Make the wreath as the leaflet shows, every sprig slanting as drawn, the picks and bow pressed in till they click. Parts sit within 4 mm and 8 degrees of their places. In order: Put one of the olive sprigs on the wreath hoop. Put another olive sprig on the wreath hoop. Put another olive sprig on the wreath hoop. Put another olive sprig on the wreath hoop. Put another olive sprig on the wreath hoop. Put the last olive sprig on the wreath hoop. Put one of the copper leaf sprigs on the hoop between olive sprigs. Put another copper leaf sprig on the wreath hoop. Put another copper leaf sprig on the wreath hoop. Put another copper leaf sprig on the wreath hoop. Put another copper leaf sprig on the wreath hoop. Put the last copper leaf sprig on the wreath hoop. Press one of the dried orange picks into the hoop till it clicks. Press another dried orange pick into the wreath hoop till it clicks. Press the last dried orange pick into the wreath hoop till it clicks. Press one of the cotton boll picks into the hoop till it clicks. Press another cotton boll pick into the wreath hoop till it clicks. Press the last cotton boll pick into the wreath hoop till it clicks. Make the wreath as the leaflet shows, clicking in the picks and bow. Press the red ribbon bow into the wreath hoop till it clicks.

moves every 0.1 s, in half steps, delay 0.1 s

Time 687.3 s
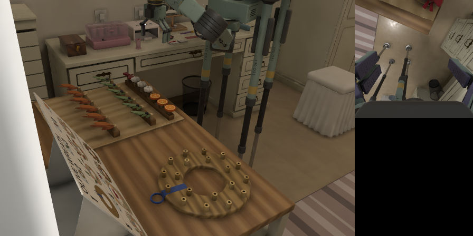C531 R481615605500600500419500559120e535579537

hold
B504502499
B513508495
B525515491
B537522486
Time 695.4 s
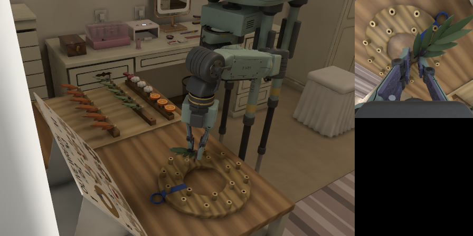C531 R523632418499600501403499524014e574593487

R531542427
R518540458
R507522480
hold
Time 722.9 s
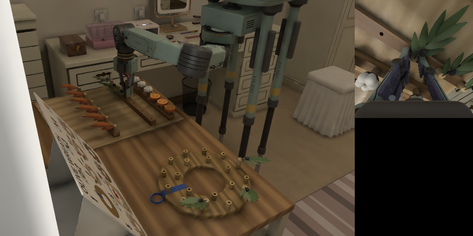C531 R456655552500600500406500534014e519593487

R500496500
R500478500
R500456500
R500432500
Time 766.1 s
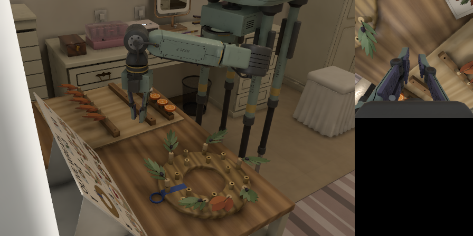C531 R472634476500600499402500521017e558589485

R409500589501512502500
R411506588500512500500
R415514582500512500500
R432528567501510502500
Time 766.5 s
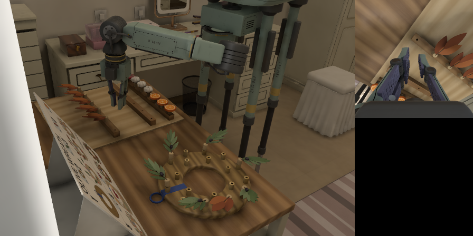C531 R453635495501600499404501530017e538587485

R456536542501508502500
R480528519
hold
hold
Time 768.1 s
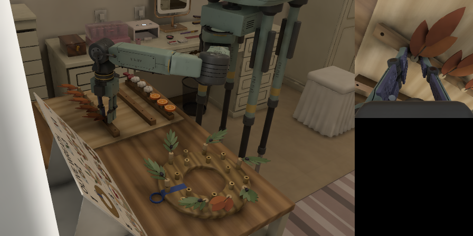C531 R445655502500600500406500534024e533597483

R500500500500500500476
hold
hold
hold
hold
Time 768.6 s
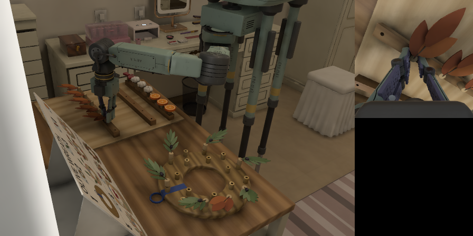C531 R445655502500600500406500534014e533597483

hold
R500496500
R500478500
R500456500
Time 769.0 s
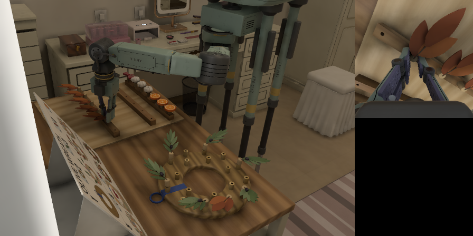C531 R445654502500600500406500534014e533596483

R500432500
R506418498500498500500
R526418485502492499500
R551428466502484499500
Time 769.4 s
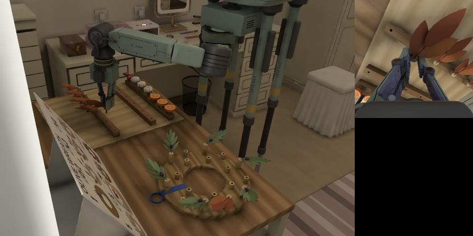C531 R447638501500600500405500532014e535588485

R582456447500472500500
R600482438500464500500
R608496432502460499500e611492509
R608498432501460497500
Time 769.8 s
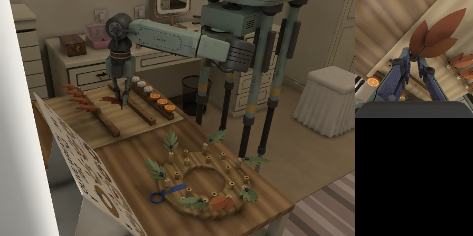C531 R466632489499600500400499508014e556586485

R608500432499458498500
R610500431499458498500
R608502432499460498500
R608500432499460498500
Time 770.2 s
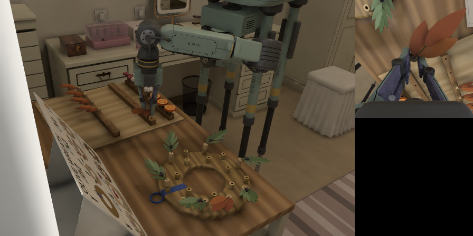C531 R490632474500600500402500478014e577586490

R606500433500458500500
R608500432500458500500
R610500431499458498500
R606500433499460498500
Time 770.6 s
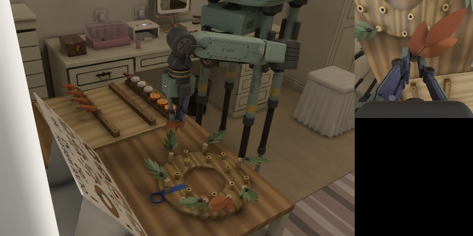C531 R512632460499600500414499450014e593588497

R608500432499460498500
R608500432500460500500
R606500433500460500500
R608502432499458498500
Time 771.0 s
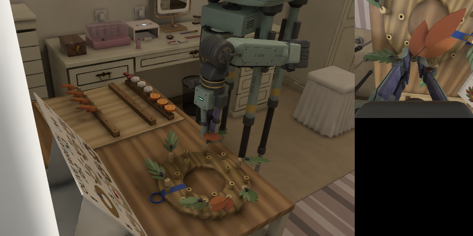C531 R535632445499600500432500427014e602589503

R606508433499458498500
R603516434499460498500
R577530451499468498500
R550542469497474499500
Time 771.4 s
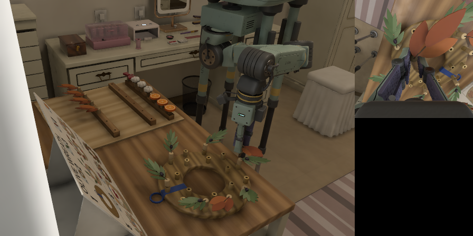C531 R556635432499600501455501410014e605591505

R520530485497486499500
R505512496
hold
hold
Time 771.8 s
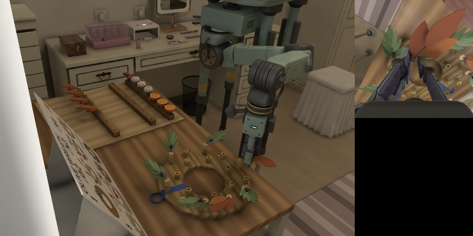C531 R559639431500600500461500408014e606593506

R498522501500498500500
R499542503500496500500
R501546502
R502534499
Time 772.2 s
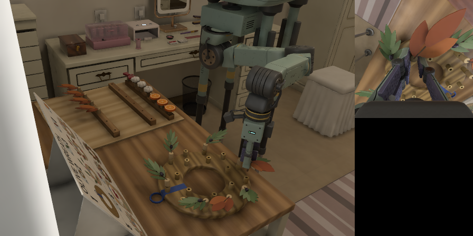C531 R558646431500600500463500407014e608596506

R500524500
R498518501
R500516500
R500516500
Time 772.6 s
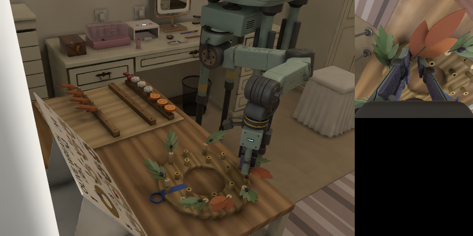C531 R558650431500600500463500407014e608598506

R500522500
R499522498
R499514498
hold
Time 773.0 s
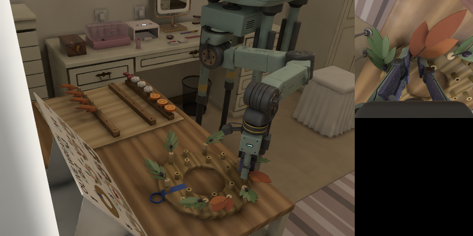C531 R558654431500600500463500407014e608600505

hold
R500502500500500500510
R500502500500500500503
R500490500
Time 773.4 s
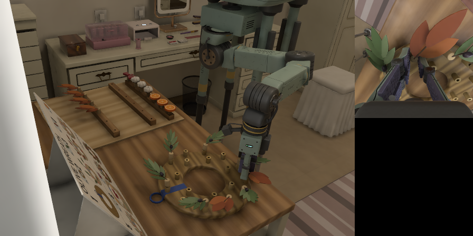C531 R558654431500600500463500407020e608600505

R500470500
R500440500
R500410500
R481408512500504500500
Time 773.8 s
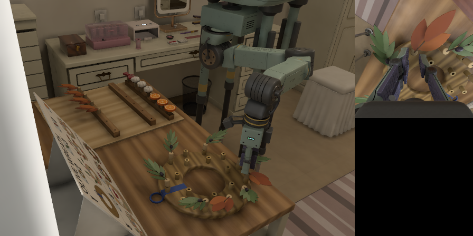C531 R558642431500600500463500407017e607594506

R450440536500510500500
R419472555500520500500
R402490566502530499500e487484495
R397498570502536499500e480484489
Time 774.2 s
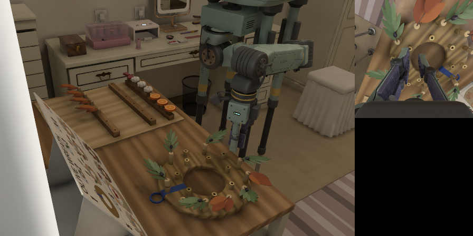C531 R544634441500600499451500413017e604589506

R392500574503538501500e475492482
R394500574501538502500
R394500574501540502500
R392502574500540500500
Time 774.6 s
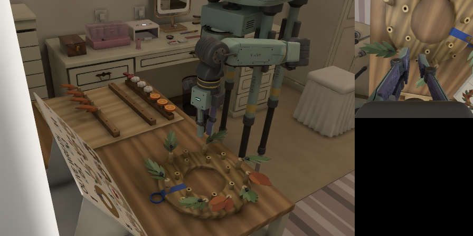C531 R522634456500600499428500430017e598587501

R393502572503538501500
R391500572503538501500
R397500570501536502500
R396500573501538502500
